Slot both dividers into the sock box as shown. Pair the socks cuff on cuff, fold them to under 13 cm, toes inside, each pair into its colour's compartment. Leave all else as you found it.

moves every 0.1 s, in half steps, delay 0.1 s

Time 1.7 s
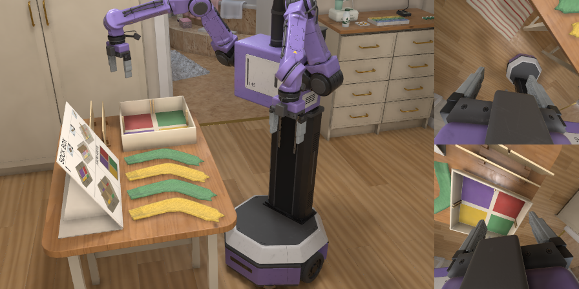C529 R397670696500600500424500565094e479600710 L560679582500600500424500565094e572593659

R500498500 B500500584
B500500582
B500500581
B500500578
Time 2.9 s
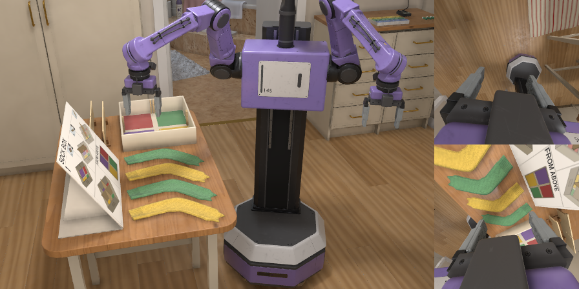C529 R437670604500600500401500511094e496600662 L635679602500600500401500511094e602593673

B500500522
R498500502 B500500514
R498500504 L498498498
B506500501
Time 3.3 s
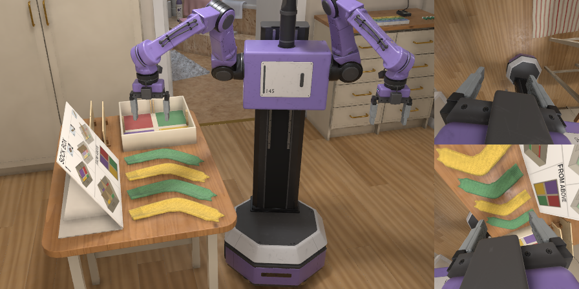C529 R442670598500600500400500506094e498600659 L640679606500600500400500506094e603593674

R498500502 B516500499
L498502496 B529500500
B540500500
B549500500
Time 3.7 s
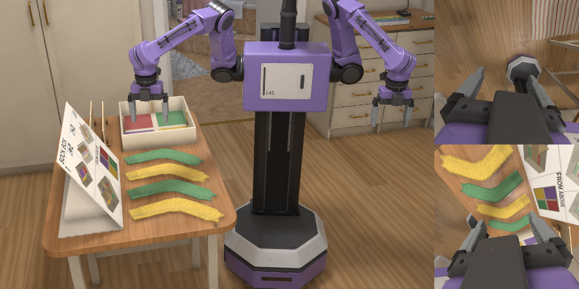C529 R441669588500600499400500506094e497600648 L639679595500600500400500506094e603593663

B556500500
B562500500
B565500500
B566500500
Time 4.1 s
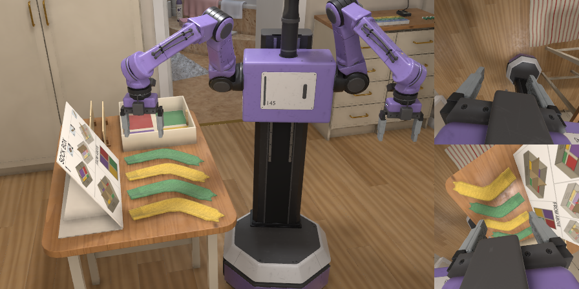C529 R439669562500600500400500506094e496600622 L637679569500600500400500506094e601593637

B566500500
B563500500
B557500500
B549500500
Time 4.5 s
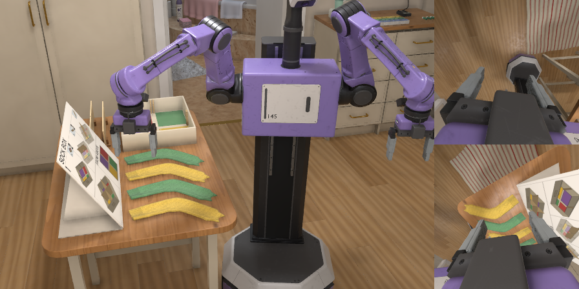C529 R438670537500600500400500506094e494600601 L636680544500600500400500506094e600593616

B540500500
B530500500
B518500500
B507500499
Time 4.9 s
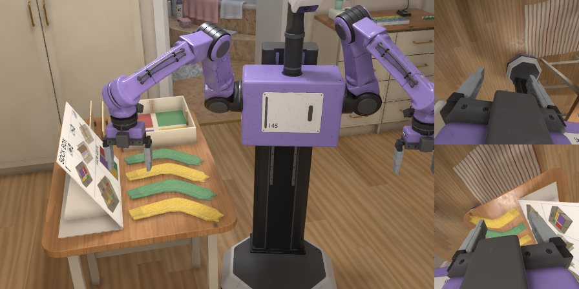C529 R437670521500600500400500506094e493600583 L635680528500600500400500506094e598593598

B501500493
B499500482
B499500469
R496502500 L496500496 B500500457
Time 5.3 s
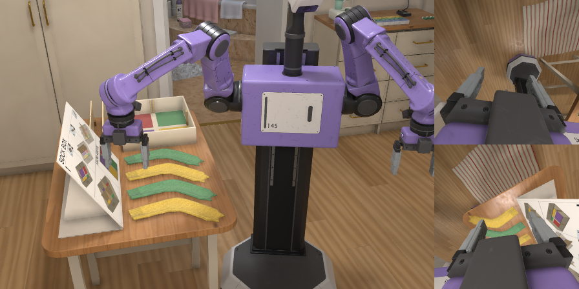C529 R432669528500600500401500511094e491600585 L630679525500600500401500511094e596593595

B501500447
B500500438
R498500504 B500500431
B500500426
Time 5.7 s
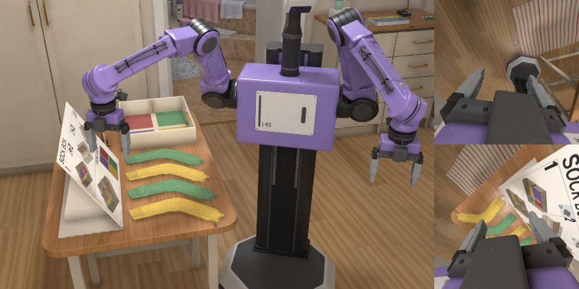C529 R416670548500600500403500526094e485600594 L612679515500600500403500526094e591593591

B500500423
L498500500 B500500422
B500500423
B500500426
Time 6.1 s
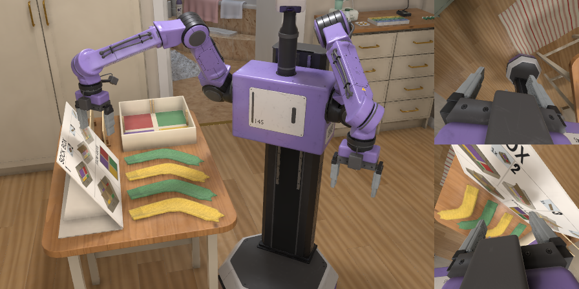C529 R400670584500600500412500548094e477600612 L582679506500600500412500548094e580593585

B500500430
B500500437
B500500446
B500500456
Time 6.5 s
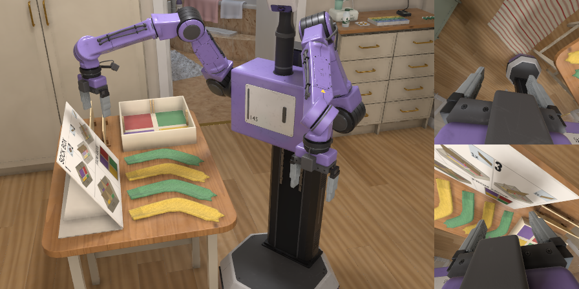C529 R392670620500600500425500566094e474600634 L553679505500600500425500566094e567593582

R502498498 B500500466
L504500498 B500500478
R500498496
R500500494 L504500498
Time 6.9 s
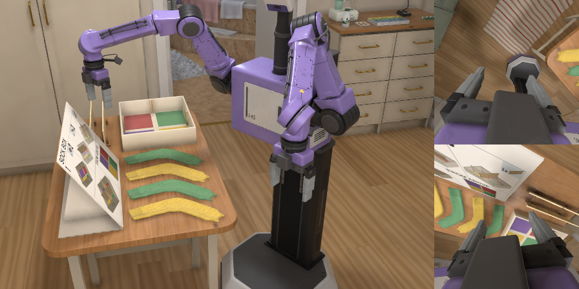C529 R391670632500600500430500571094e474600640 L544679506500600500430500571094e563593581

hold
R502500498
hold
hold
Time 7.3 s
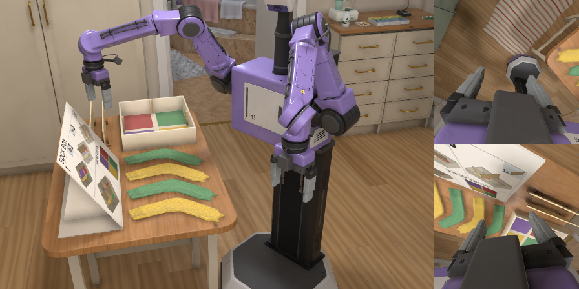C529 R392670631500600500429500571094e474600639 L545679506500600500429500571094e563593581

R494508512500494500460
R487516526500486500460
R475530549500476500460
R466540567500466500472
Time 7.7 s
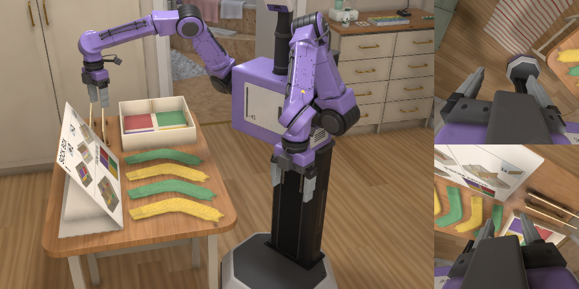C529 R390672634500600500425500566049e472600641 L545679505500600500429500571094e563593581

R460548581500460500500
R456554587500456500500
R456556591500454500500
R456556593500452500500e447524549
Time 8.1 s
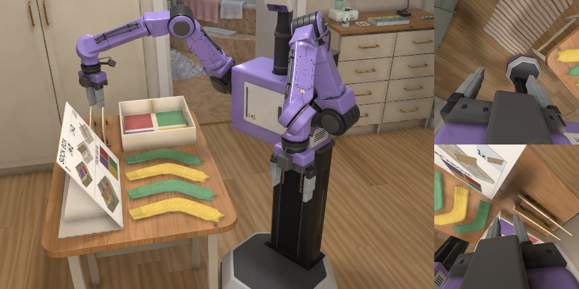C529 R383680648501600500412501548030e464602649 L545679506500600500429500571094e563593581

R454556593500452502500
R454556593500452502500
R454556593500452502500
R454556593500452500500
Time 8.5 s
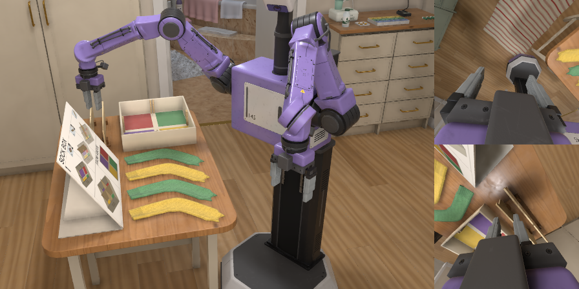C529 R376689662500600499403500523030e455607657 L545679506500600500429500571094e563593581

R454556593502452500500
R456556593502452502500
R456554589500454502500
R460550585500456502500
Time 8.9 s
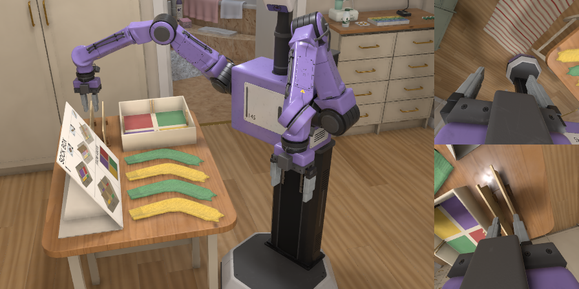C529 R370696675501600500400501500030e449613665 L545679506500600500429500571094e563593581

R466542571500464502500
R473532553500474502500
R485520532502484500500
hold
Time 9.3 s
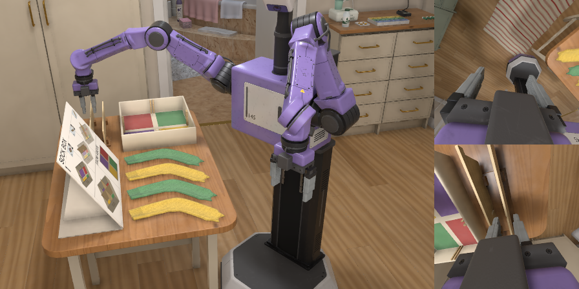C529 R364703686500600500402500480030e443622674 L545679506500600500429500571094e563593581

hold
hold
hold
R502516498
R502532496
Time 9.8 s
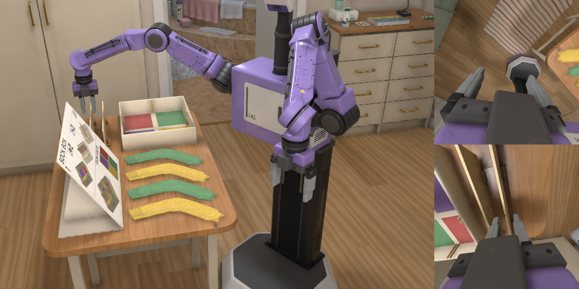C529 R364704687500600500402501479030e442622675 L545679506500600500429500571094e563593581

R502550496
R502560498e488522492
R502562500e486524492
R500554500
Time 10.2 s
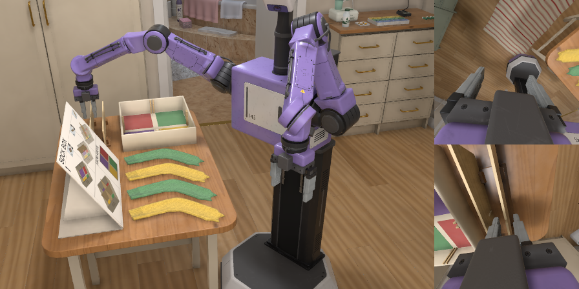C529 R364711687501600500402501479030e440626674 L545679506500600500429500571094e563593581

R500536500
hold
hold
R502502500498500502470
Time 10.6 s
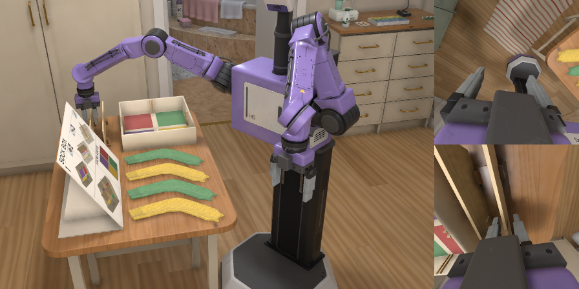C529 R364717687501600501402501479030e439628673 L545679506500600500429500571094e563593581

hold
hold
R500500500500500500500
hold
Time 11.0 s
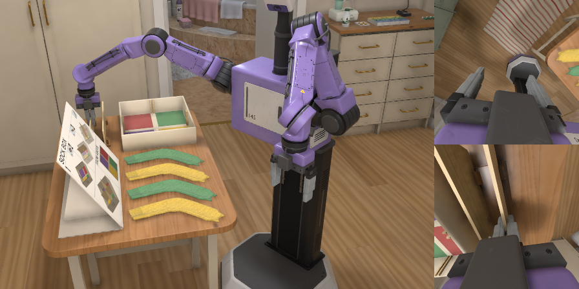C529 R364717687500600500402500479009e440627674 L545679506500600500429500571094e563593581

hold
hold
R500482500
R500464500
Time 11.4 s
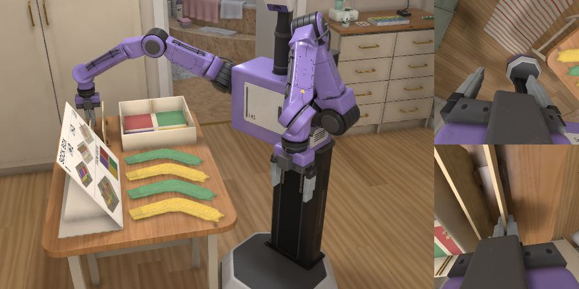C529 R364717687500600500402500479009e439627674 L545679506500600500429500571094e563593581

R500434500
R502414500
R500398500
R500398500
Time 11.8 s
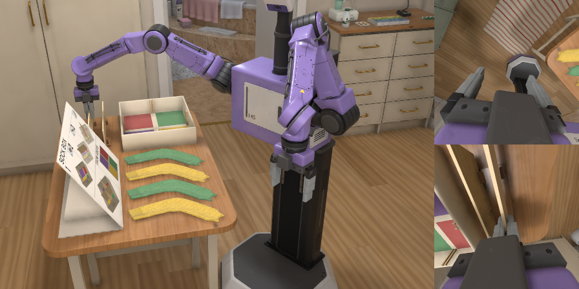C529 R364705687500600500402500479009e442622674 L545679506500600500429500571094e563593581

R500412500
R502430500
R500456500
R500476500
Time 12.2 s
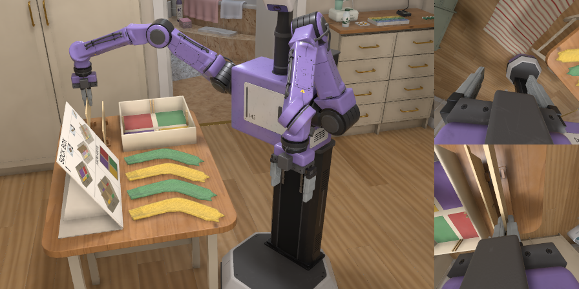C529 R364694687500600500402500479009e445619675 L545679506500600500429500571094e563593581

hold
hold
hold
hold
R520500503
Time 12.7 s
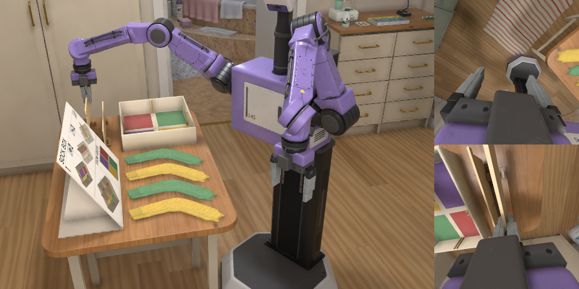C529 R364692687500600500402500479009e445618675 L545679506500600500429500571094e563593581

R544500509
R578498516e554434497
R609496521e574420496
R631496527e586416486
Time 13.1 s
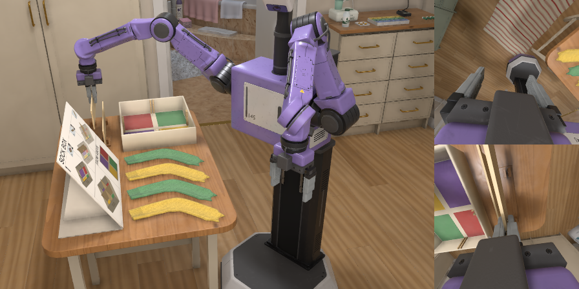C529 R371693688500600500402500479009e449613675 L545679506500600500429500571094e563593581

R641498530e587422466
R647504532e583434444
R647508532e574448430
R647514532e566462422
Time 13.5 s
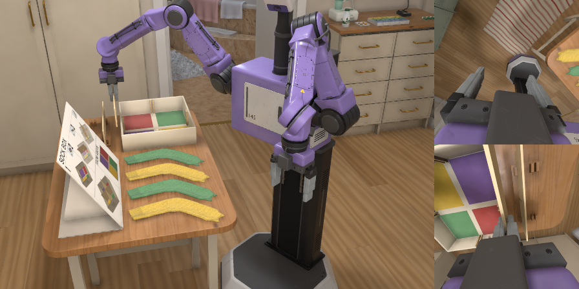C529 R393693693499600500402499478009e462600671 L545679506500600500429500571094e563593581

R645516530e556474421
R643522530e544486421
R633522527e532494423
R611520523e520502435
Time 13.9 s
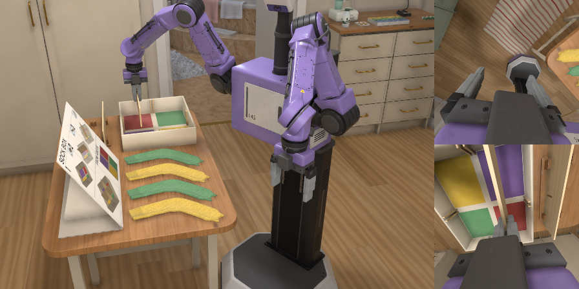C529 R418696699499600500402499479009e474595656 L545679506500600500429500571094e563593581

R584516518e515502458
R550510511
R526504505
hold
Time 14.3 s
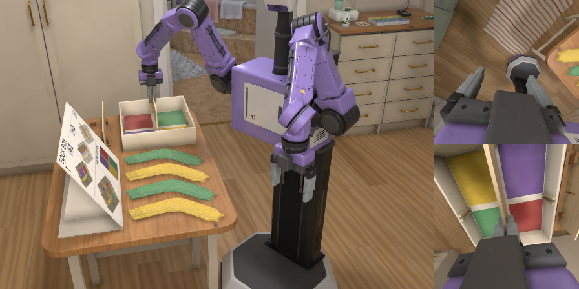C529 R429698701500600500402500479009e476595651 L545679506500600500429500571094e563593581

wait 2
R500500500
hold
R500506502
R498512502
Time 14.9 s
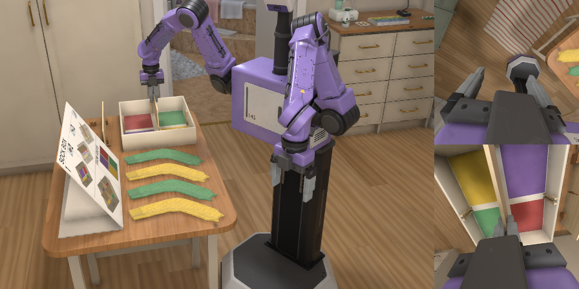C529 R429698701500600500402500479009e476595651 L545679506500600500429500571094e563593581

R498520502
R498524500
R500530500
R502536500
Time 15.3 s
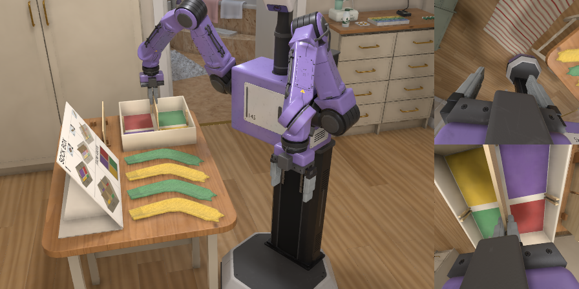C529 R429701701500600500402500479009e474595652 L545679506500600500429500571094e563593581

R500548500
R500560500
R500566500e461518523
R500566500
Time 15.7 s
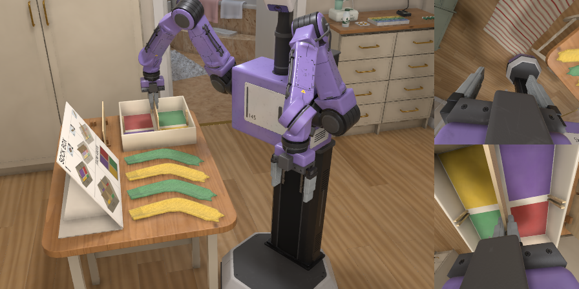C529 R429708701500600500402500479009e469597656 L545679505500600500429500571094e563593581

R500554500
R500542500
R500532500
R498526500
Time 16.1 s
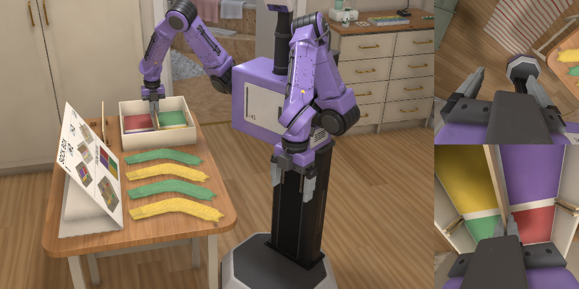C529 R429716701500600500402500479009e466599658 L545679505500600500429500571094e563593581

R500520500
hold
hold
hold
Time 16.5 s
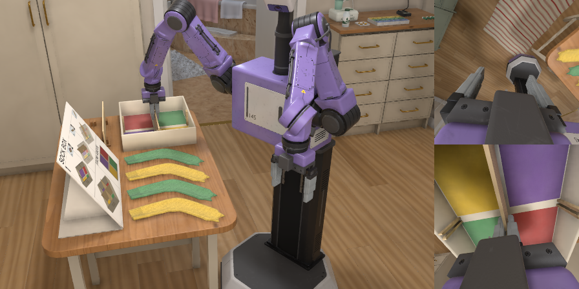C529 R429718701499600500402500479009e464600659 L545679505500600500429500571094e563593581

hold
R498510500500500498521
R498508500
R498506500
R498496500
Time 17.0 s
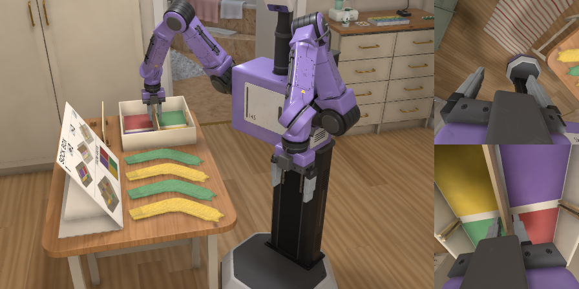C529 R429719701500600500402500479030e464600659 L545679506500600500429500571094e563593581

hold
R502488498
R500474500
R498454500
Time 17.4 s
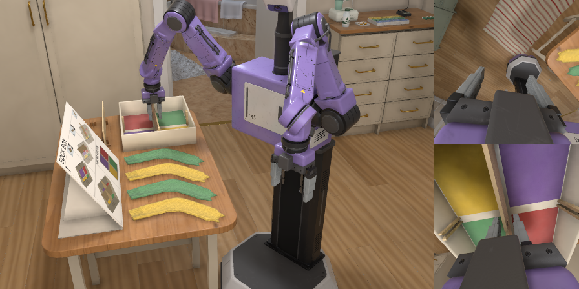C529 R429717701500600500402500479030e465599659 L545679506500600500429500571094e563593581

R492424498e541482463
R482404492e545482457
R446416481e521496461
R409444468e487512474
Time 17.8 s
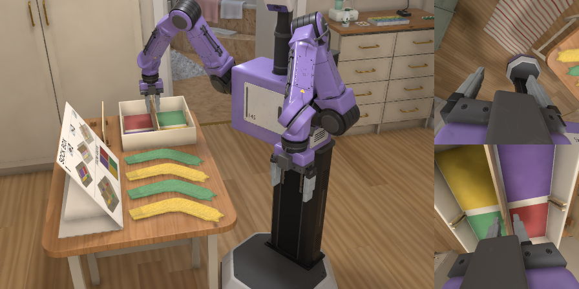C529 R426705700500600500402500479030e471597653 L545679506500600500429500571094e563593581

R377476459e456530485
R361496454e440540494
R355504450e432548498
R357506450e430554502
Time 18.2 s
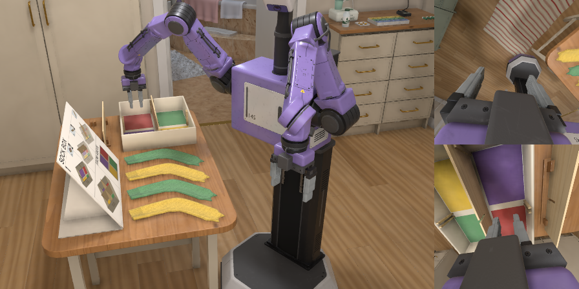C529 R405702693501600500402501479030e463602651 L545679506500600500429500571094e563593581

R359506450e430558506
R367506453e434560510
R387506461
R413504470
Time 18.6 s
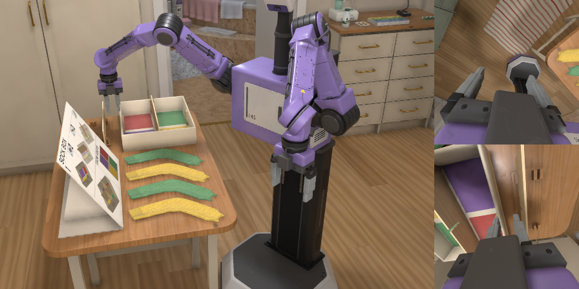C529 R384702686501600500402501478030e452612652 L545679506500600500429500571094e563593581

R446502481
hold
R490500496
hold
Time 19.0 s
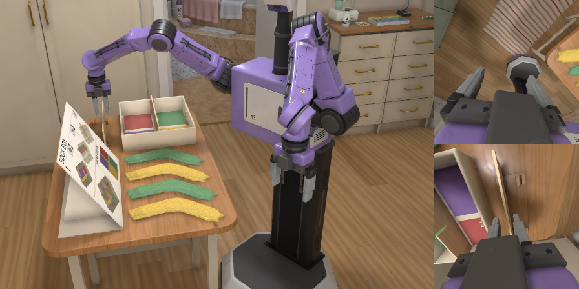C529 R378703683501600500402501479030e449615653 L545679506500600500429500571094e563593581

hold
R500520500
R500540500
R502560500
R500570500
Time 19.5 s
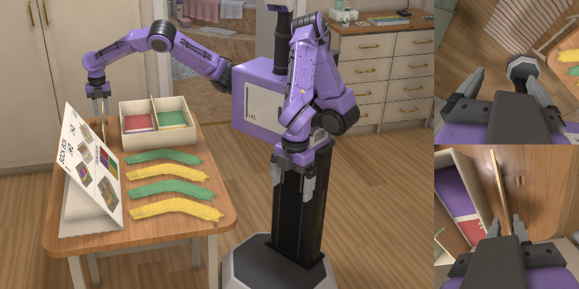C529 R378706683500600500402500479030e447617653 L545679506500600500429500571094e563593581

R500570500e478532497
R500564500
R500544500
hold
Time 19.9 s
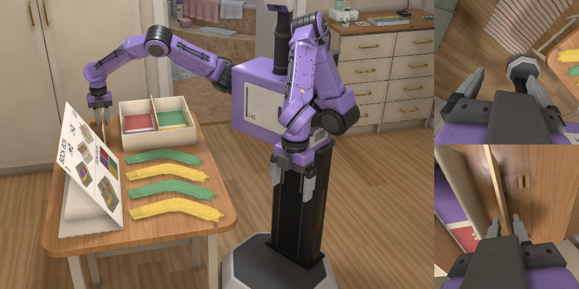C529 R378717683501600500402501479030e444622653 L545679506500600500429500571094e563593581

hold
R502502500500500500470
hold
hold
